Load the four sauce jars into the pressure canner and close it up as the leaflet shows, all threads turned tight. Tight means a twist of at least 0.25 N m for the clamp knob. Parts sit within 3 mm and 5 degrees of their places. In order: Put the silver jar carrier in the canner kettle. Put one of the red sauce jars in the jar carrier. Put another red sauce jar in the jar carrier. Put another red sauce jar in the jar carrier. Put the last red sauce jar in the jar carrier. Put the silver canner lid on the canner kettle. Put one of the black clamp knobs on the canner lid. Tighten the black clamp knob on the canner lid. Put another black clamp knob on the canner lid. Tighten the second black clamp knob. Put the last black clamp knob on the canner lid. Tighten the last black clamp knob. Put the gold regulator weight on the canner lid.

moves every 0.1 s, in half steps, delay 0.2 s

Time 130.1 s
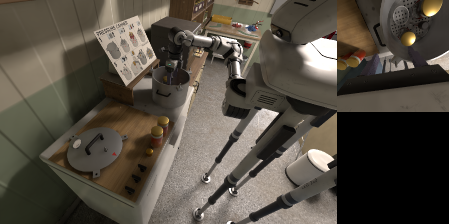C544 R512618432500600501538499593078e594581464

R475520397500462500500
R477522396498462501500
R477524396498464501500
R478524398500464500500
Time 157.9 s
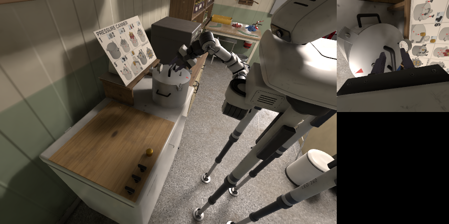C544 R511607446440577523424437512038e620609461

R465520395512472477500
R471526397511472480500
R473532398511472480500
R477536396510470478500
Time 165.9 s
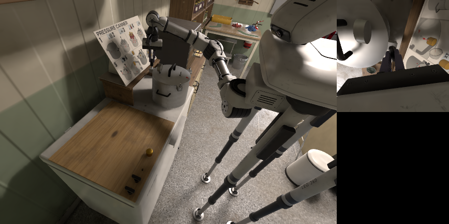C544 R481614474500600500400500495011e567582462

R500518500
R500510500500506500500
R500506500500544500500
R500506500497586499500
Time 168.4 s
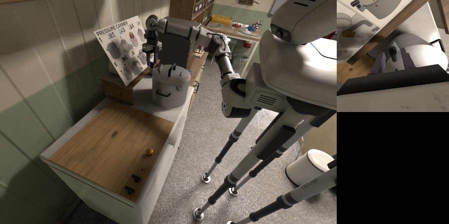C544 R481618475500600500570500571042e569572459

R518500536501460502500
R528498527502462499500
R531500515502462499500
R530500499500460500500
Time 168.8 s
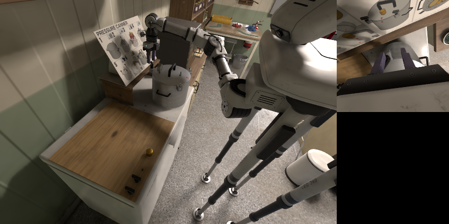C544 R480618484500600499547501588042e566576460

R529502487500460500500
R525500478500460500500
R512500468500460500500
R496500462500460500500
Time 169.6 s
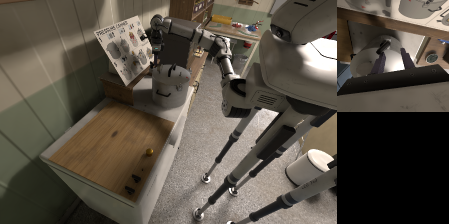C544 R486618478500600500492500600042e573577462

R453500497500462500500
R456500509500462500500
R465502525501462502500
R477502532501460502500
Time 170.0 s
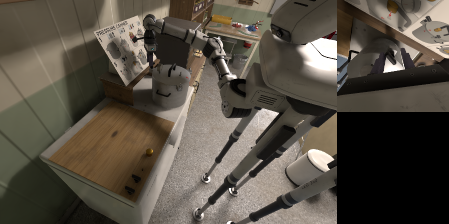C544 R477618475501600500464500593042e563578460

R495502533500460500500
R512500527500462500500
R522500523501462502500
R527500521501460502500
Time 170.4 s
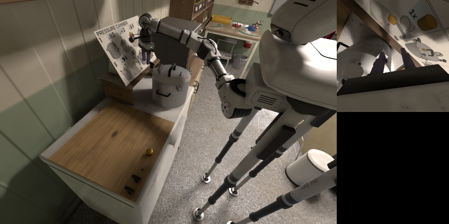C544 R472618480500600500440500580042e557580459

R531500506500460500500
R531500486502460499500
R526500471502460499500
R519500460499460498500
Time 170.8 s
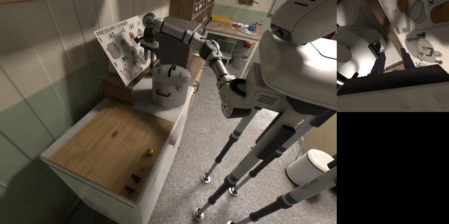C544 R477618484500600500420500560042e562581461

R505500454499460498500
R492500453500462500500
R481500454500460500500
R476500456497460499500
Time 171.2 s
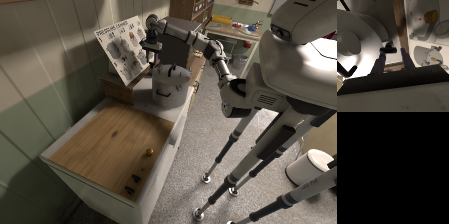C544 R481618477500600500406500535042e567582463

R467500471499462498500
R461500487500462500500
R464500503501460502500
R473500519501460502500
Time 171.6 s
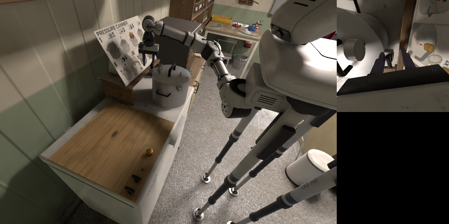C544 R476618469501600500400501507043e563582462

R484500527500462500500
R492500530500462500500
R502502530500460500500
R517502527501460502500
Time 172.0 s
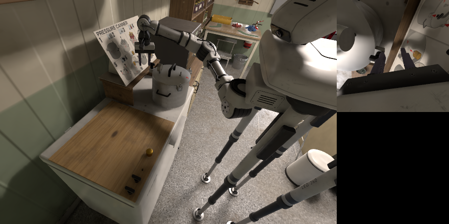C544 R470618471500600500402500479042e557583460

R533500520501460502500
R542500510502460499500
R542500492502460499500e545482508
R538500476500464500494e544474504
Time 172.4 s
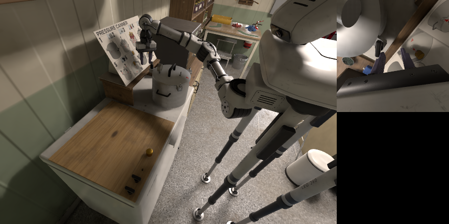C544 R473618476499600500412499452041e559585461

R527500483499478498500
R519500498499492498500
hold
hold
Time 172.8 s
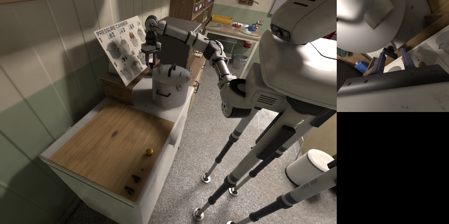C544 R480618474500600500427500432042e567582463

hold
R500498500500500500464
hold
hold
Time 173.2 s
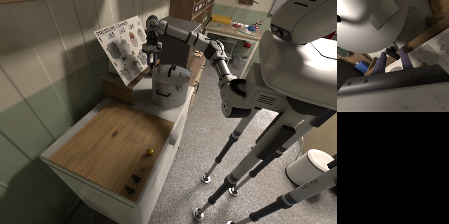C544 R481618474500600500427500432036e568582463

hold
R500500500500522500500
R500500500500562500500
R500500500500592500500
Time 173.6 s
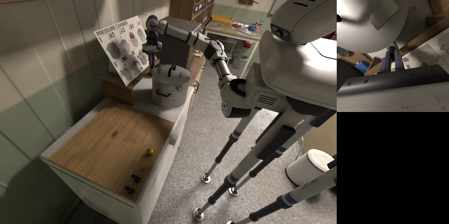C544 R481618474500600500427500432011e568582463

R500500500500602500500
R500500500498604501500
R499500498498604501500
R499500498500582500500
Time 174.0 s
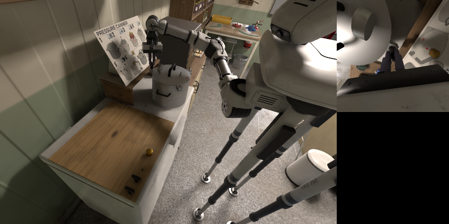C544 R481618474500600500402500481011e569579462

R499500498500544500500
hold
hold
hold
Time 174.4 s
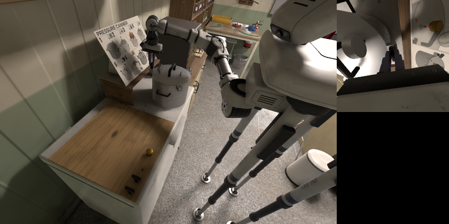C544 R481618474500600500406500534011e569577461

R499500498500502500519
hold
hold
hold
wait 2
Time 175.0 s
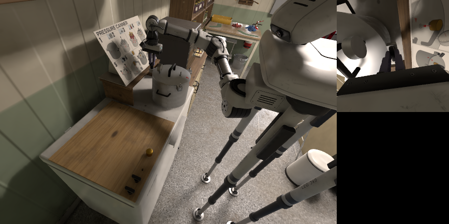C544 R481618474500600500406500535018e569577461

R501488502
R500464500
R495456478500494500500
R487468442500482500500
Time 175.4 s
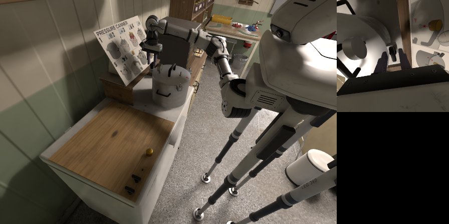C544 R481618474501600500407500536030e569576461

R479494411500472500500
R477518396500468500500
R480532393500466500500
R482536392498466501500
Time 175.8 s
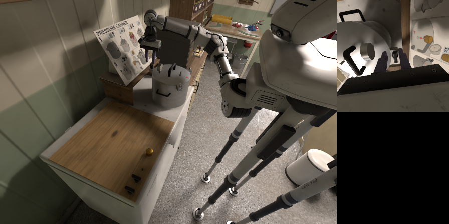C544 R479611464500600500403500525030e567573459

R485536390498468501500
R488536391500468500500e471504494
R492534390500468500500
R496532390500470500500
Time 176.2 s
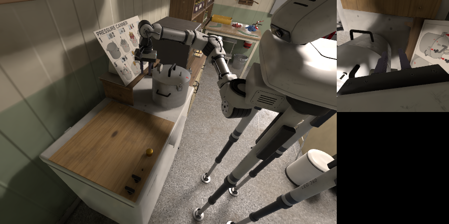C544 R475618442500600500400500502030e562575459

R500532388497470499500
R502530389497470499500
R504530388500470500500
R506530387500472500500
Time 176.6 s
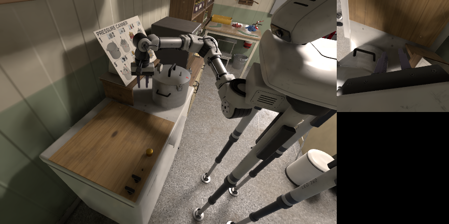C544 R473625418500600500402500479030e555576457

R509530388500472500500
R509528388498470501500
R508528387498470501500
R506528387500470500500
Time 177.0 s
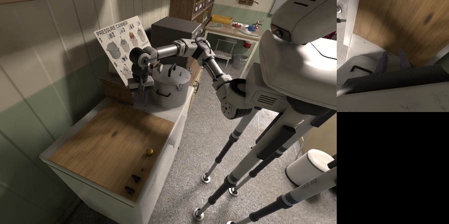C544 R474631395500600501409500459030e544578453

R506530387500470500500
R507530389500470500500
R509528388497470499500
R508528387498470501500
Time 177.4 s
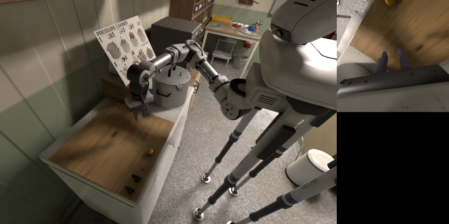C544 R476637372500600501420500441030e530579444

R506528387500470500500
R506528387500468500500
R506528387498468501500
R507526389498468501500
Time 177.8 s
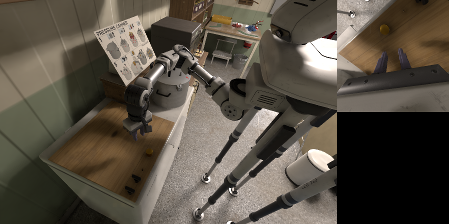C544 R477643349500600500434500424030e516582430

R507526389500468500500
R506528387500468500500
R506524412498476501500
R504512456498488501500
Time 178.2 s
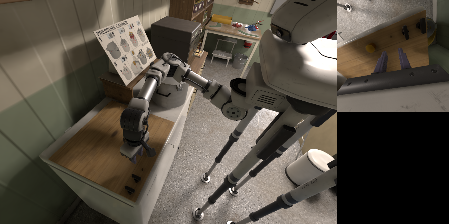C544 R478649325500600500454500411030e504586412

hold
hold
R500500500
R499512498
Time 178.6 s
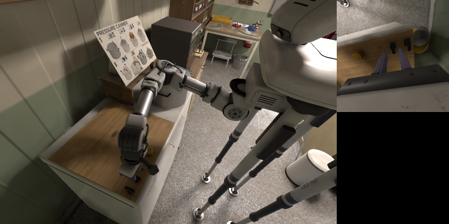C544 R479652314500600500464500407030e500588402

R500530500
R498546501500502500500
R498550501
R500540500
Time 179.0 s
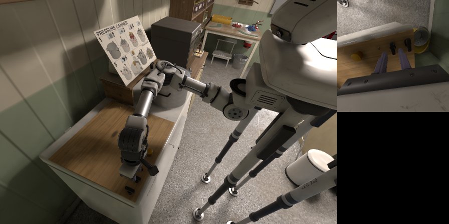C544 R479655314500600500464500407030e499589402

R502520499
hold
hold
R500500500500500500470
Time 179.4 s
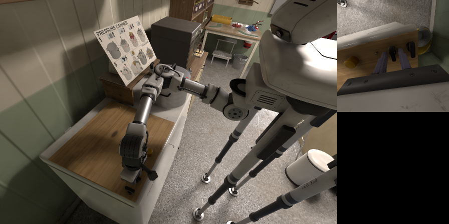C544 R479663314500600500463500407030e499593402

hold
hold
hold
hold
hold
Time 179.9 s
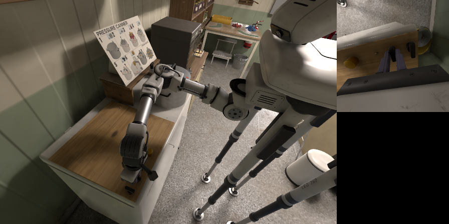C544 R479663314500600500463500407012e499593402

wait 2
R500470500
R502442505
R512430532500510500500
R525438559500520500500
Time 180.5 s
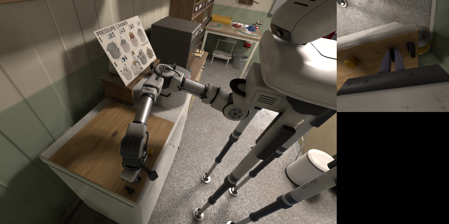C544 R479661314500600500463500407011e499592402

R531448583500528500500
R535458592502530499500
R538462597501532497500
R538464597501532497500
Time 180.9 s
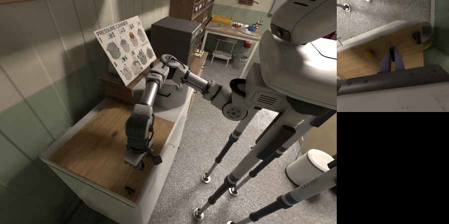C544 R483648324499600500452499412011e505584413

R538464597499534498500e560502589
R537462595500534500500e563508586
R537460595502534499500e571500580
R537458595502532499500e581486573
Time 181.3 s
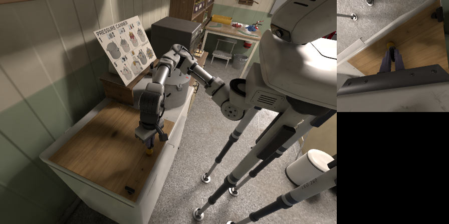C544 R491640344500600500433499425011e517580431

R537458595501532497500
R536458594501534497500
R536458594499534498500
R536456594500534500500
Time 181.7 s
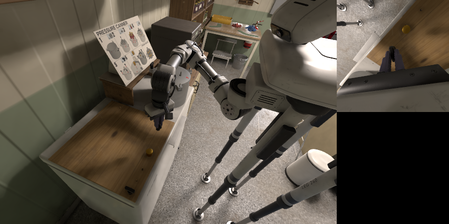C544 R499631363499600500418499443011e534579447

R536456594500532500500
R536456594502532499500e613486536
R537458595501530497500e616486529
R537460595501528497500e609496523
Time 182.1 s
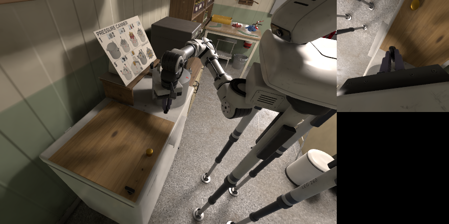C544 R506622383499600500407499464011e555578458

R537462595500526500500
R537464595500524500500e595512512
R538470597502518499500e602500502
R538476597502512499500e607484489
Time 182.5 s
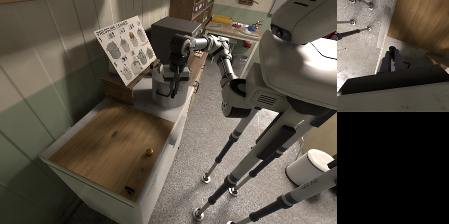C544 R514614402500600500401500484011e577578463

R537490595500508500500e599492486
R533504588e590494481
R521508556e557494485
R507504521502500499500e520490491
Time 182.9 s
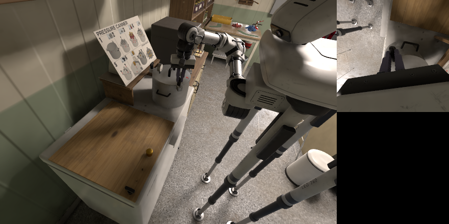C544 R522609422500600500400500494011e599577461

hold
hold
R500500500
hold
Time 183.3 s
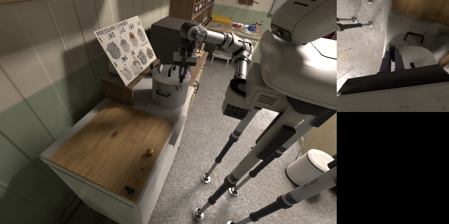C544 R525610429500600500400500495011e606576459

R500504500
R498510501
R499516503
R500522500
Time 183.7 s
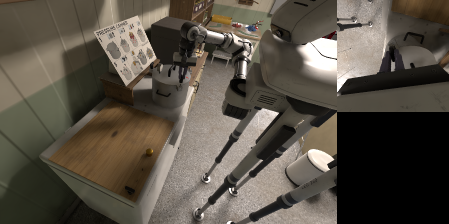C544 R525611429500600500400500495011e606576459

R500526500
R500526500
R500520500
R500512500
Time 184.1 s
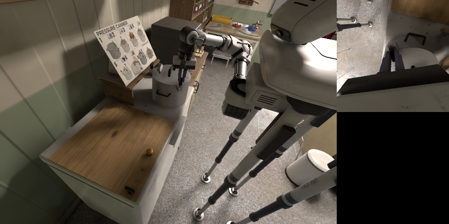C544 R525615429500600500400500494011e606578460

R500506500500524500500
R500506500500568500500
R500506500500602500500e522454475
R500506500500614500500e514470483
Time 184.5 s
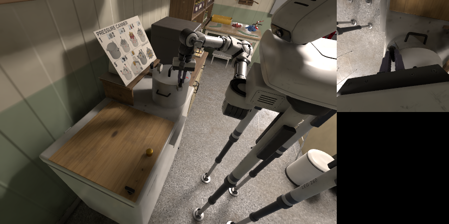C544 R525617429500600500400500506011e607579460

R500506500500614500500e506492495
R500506500500614500500e501504502
R500504500500616500500e501504502
R500504500500616500500e502500499
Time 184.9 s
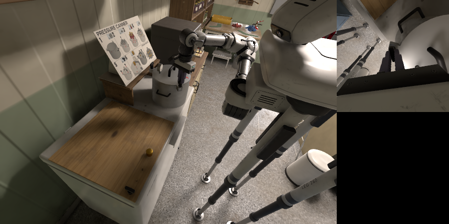C544 R525617429500600500434500575011e609572457

R500504500500616500500e503502501
R501504502500614500500e500506504
R501504502500614500500e501504502
R501504502500616500500e504498498
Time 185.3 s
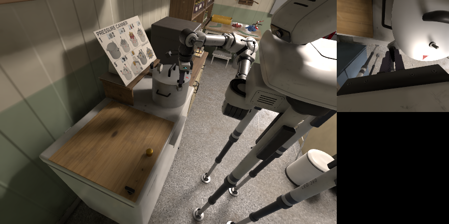C544 R525617429500600500510500600011e609573457

R500504500500592500531e502500499
R501504502500548500500
hold
hold
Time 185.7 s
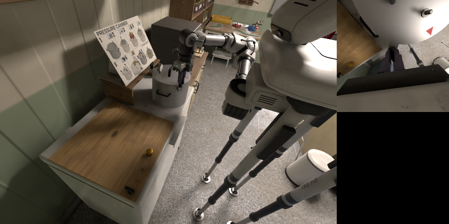C544 R525617429500600500571500570012e609572457

R499498498
hold
hold
hold
